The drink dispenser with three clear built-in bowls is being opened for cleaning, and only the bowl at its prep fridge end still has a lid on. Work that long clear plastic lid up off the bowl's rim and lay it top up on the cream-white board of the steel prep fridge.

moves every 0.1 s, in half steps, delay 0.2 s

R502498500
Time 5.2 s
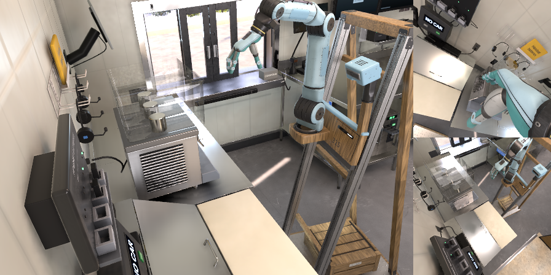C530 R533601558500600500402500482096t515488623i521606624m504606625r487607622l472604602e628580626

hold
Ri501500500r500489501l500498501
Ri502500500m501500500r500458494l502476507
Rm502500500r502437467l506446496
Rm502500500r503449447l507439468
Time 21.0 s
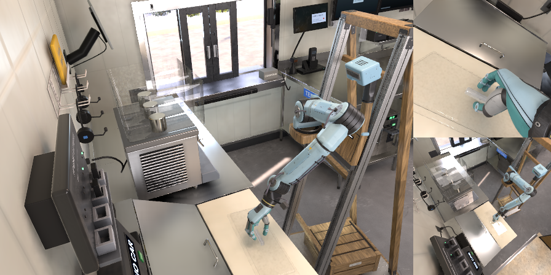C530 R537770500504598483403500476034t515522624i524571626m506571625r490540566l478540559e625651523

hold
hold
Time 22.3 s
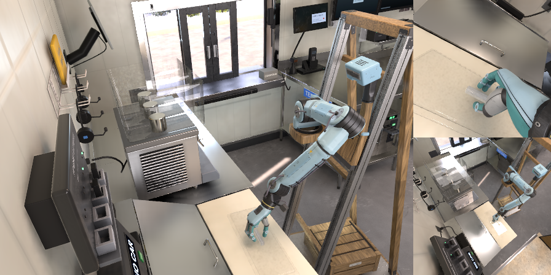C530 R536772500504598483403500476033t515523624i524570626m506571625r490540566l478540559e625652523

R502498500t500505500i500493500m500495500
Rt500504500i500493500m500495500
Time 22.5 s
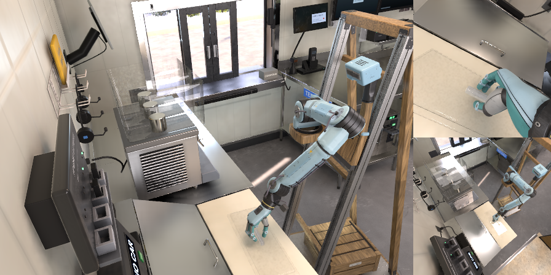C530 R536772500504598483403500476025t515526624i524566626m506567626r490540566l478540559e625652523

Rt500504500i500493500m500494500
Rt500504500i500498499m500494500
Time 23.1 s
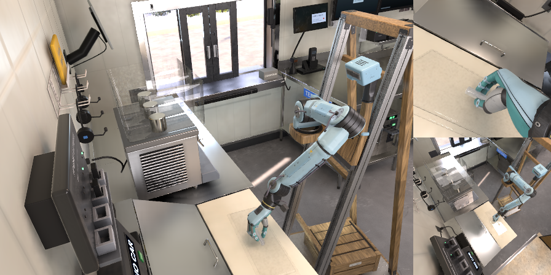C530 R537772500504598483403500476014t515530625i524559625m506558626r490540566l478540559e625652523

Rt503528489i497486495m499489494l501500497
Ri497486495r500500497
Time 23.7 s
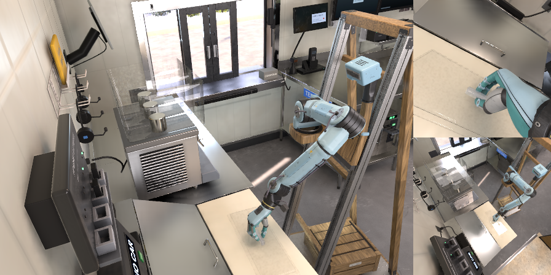C530 R537772500504598483403500476011t515532624i523557626m505558625r490540562l479540556e625652523

R502484502r500501497l500501498
R502482502
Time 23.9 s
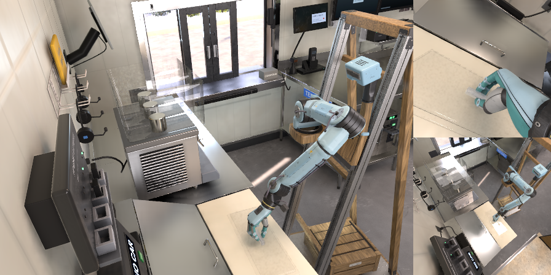C530 R537772500504598483403500476011t515532624i523557626m505558625r490540560l479540555e625652523

R500482502
R500480502r500501499l500501498
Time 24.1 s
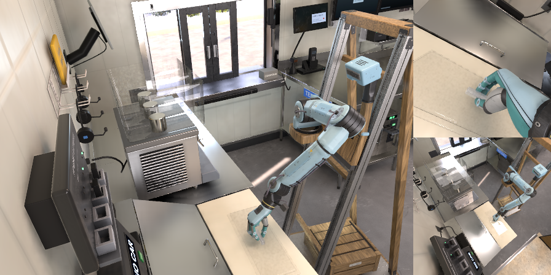C530 R537770500504598483403500476011t515532624i523557626m505558625r490540558l478540553e625650523

R500480502
R500482502
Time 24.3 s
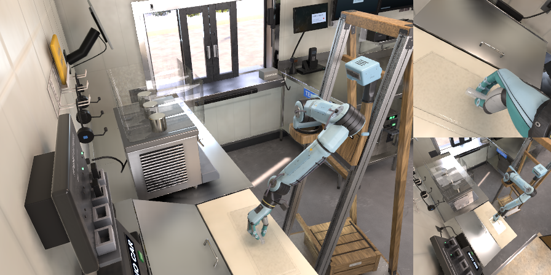C530 R537769500504598483403500476011t515532624i523557626m505558625r490540558l478541553e625649524

R500486502i498485494m500490495r500501499
hold
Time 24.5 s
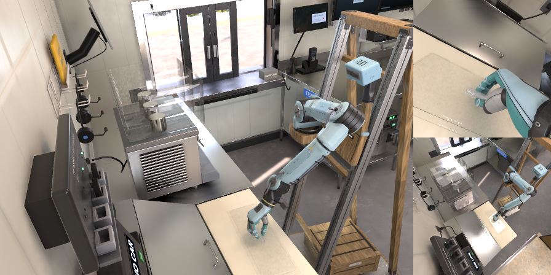C530 R537768500504598483403500476011t515532624i523557626m505558625r490541557l478541551e625647525

R502494500
Rr499501499
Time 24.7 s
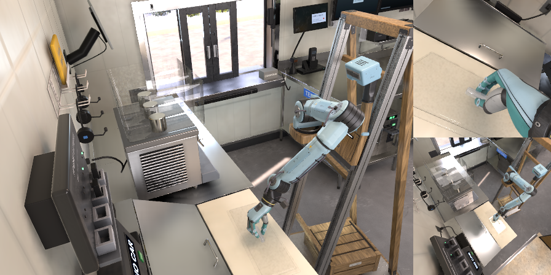C530 R536767500504598483403500476011t515532624i524557626m506558625r490542557l478542551e624646525

hold
hold
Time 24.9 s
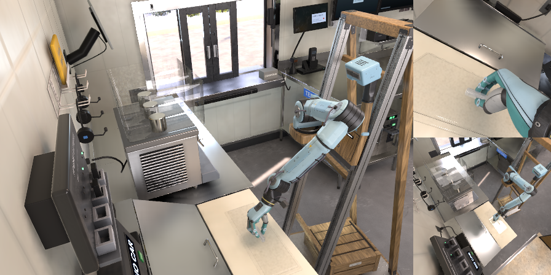C530 R537767500504598483403500476010t514532624i525556626m506558625r490542556l478542551e625646525

hold
R494496499
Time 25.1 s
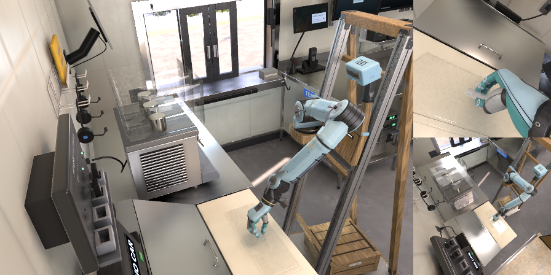C530 R537767500504598483403500476010t514532624i525556626m506558625r490542556l478542551e625646525

R488498497
R479500494
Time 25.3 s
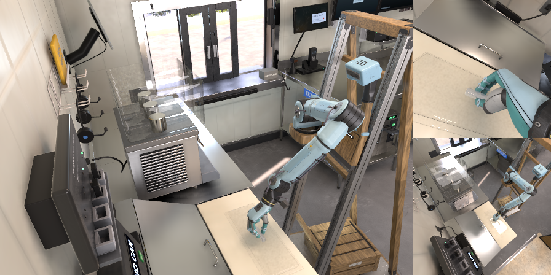C530 R537767500504598483403500476010t514532624i525556626m506558625r490543556l478542551e624646525

R477502493
R481508494
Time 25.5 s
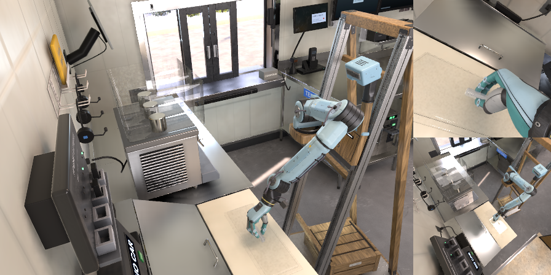C530 R535767499504598483403500476010t514532624i525556626m506558625r490543556l478542551e623646525

R486516496
R494520497t505526490r500501500
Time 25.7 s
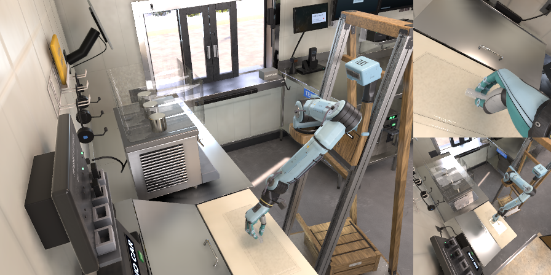C530 R533767498504598483403500476010t514532624i525556626m506558625r490543556l478542551e620647525

R498518502
R500514502
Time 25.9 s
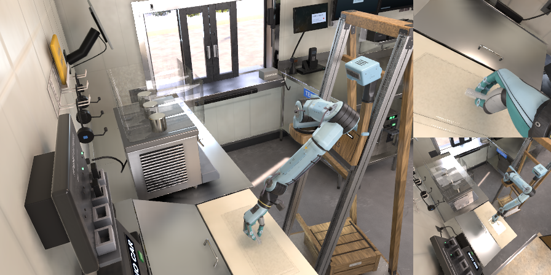C530 R532769498504598483403500476010t514532624i525556626m506558625r490543556l478542551e619649524

R500510502
Rt506526490i496485493
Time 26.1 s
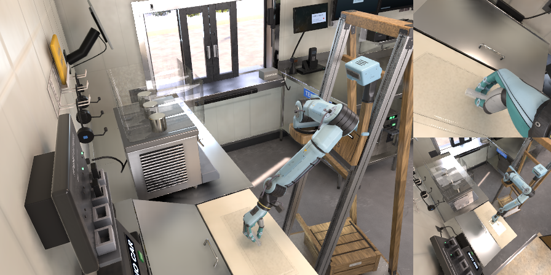C530 R532771498504598483403500476010t514532624i525556626m506558625r490543556l478542551e619651523

R502502502
hold
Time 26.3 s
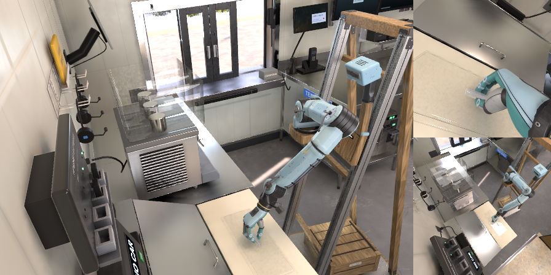C530 R532772498504598483403500476010t514532624i525556626m506558625r490543556l478542551e619651523

hold
Rt503513496i497492497m500495498
R502500502t499500500i499500500m500499500
R502498502t500499500i500501500m500501500
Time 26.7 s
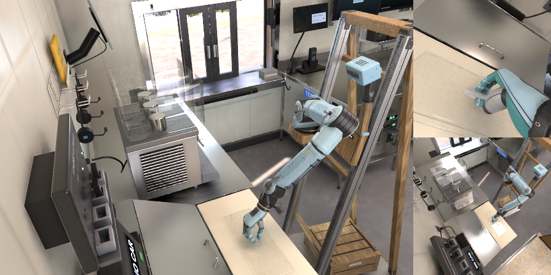C530 R532772498504598483403500476011t515531624i525556625m506558625r490543556l478542551e619651523

R502494502
R502484502t501500500i501501500m500501500e508492503
R502470502i500501500m500501500e505478509
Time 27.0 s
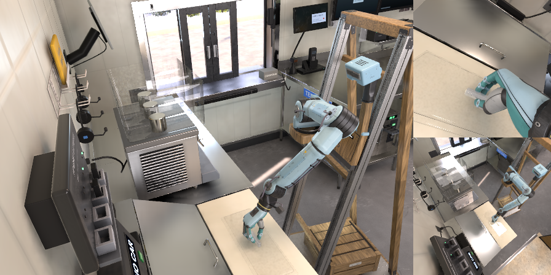C530 R532772498504598483403500476014t514530625i525558625m506559625r490543556l478542551e619651523

R504450502t500496500i500505500m500505500
R506436503t500492500i499510500m500508500r500500503l500499501
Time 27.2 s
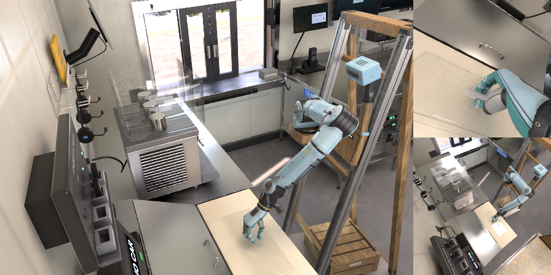C530 R532771498504598483403500476015t515529625i526558626m506560625r490543556l478542551e620650524

R508424505t500490500i499513500m500511500r500498506l501498505
R511420507t500490500i499513500m500511500r500496505l501499504
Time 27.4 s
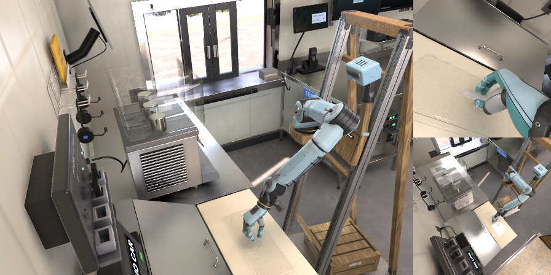C530 R532766498504598483403500476019t515528625i526561625m506563625r490543556l478542551e620645526

R515418508t500491500i499512500m500512500r500498505l501498504
R521422508t500493500i499509500m500509500r500501503l501498503
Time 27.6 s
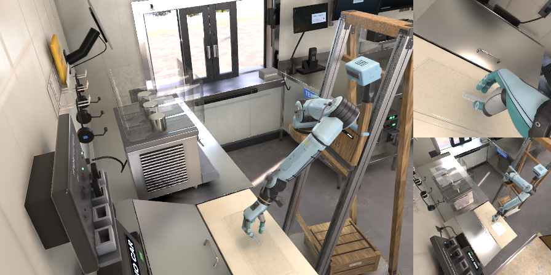C530 R532760498504598483403500476034t515521625i525569626m506569625r490542560l478540554e620638529

R523430509t500496500r500501503
R525438511r500500502l500500502
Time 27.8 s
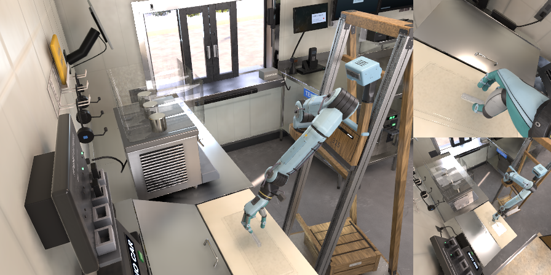C530 R534753499504598483403500476046t515516625i524577626m506577625r490540563l479539556e620630533

R523452511
R519464508r500499501
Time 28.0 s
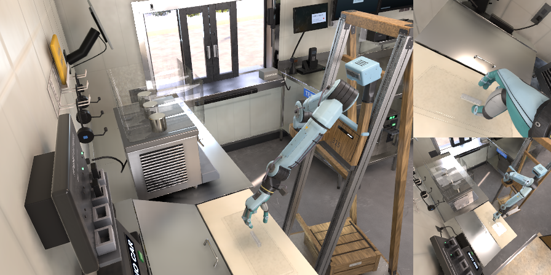C530 R536747499504598483403500476052t515513625i524580626m506580625r490541564l479538558e621625537

R513480506l500501501
Rr500500501
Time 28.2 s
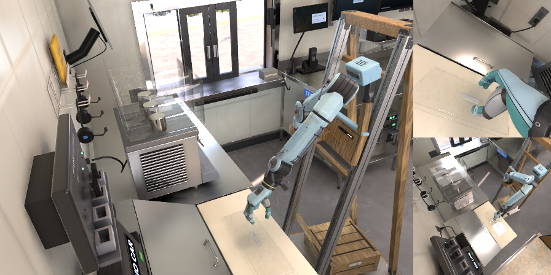C530 R538743500504598483403500476052t515513625i524580626m506580625r490541565l479538558e622621539

hold
hold
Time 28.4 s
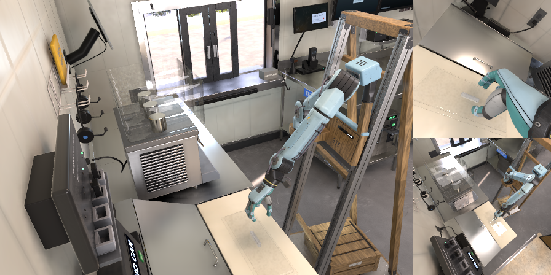C530 R539742500504598483403500476053t515513625i524580626m506580625r490540566l478539559e623620540

hold
hold
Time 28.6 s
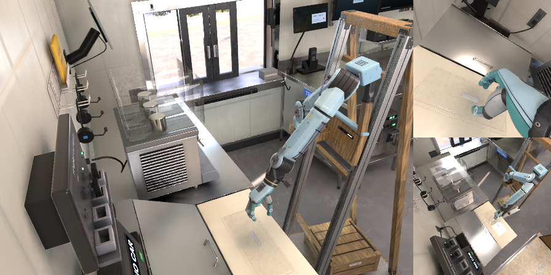C530 R539741500504598483403500476053t515513625i524580626m506580625r490540566l478539559e623620540

hold
hold
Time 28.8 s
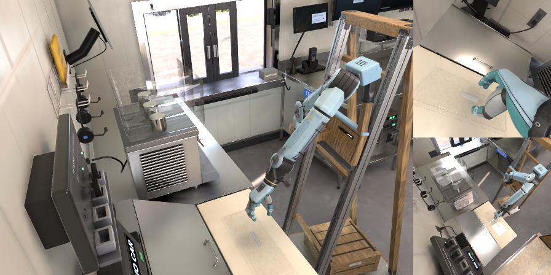C530 R539742500504598483403500476053t515513625i524580626m506580625r490540566l478539559e623620540

hold
hold
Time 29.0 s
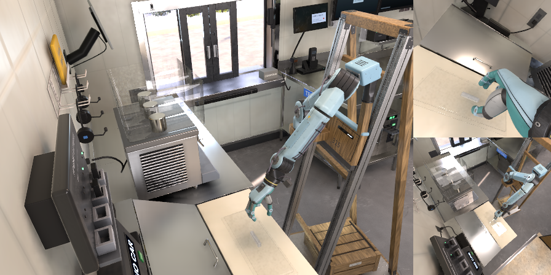C530 R539742500504598483403500476053t515513625i524580626m506580625r490540566l478539559e623620540

hold
hold
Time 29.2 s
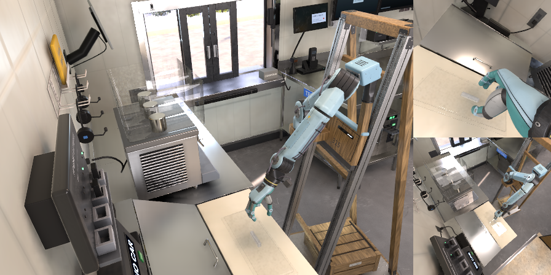C530 R539742500504598483403500476053t515513625i524580626m506580625r490540566l478539559e623620540

done
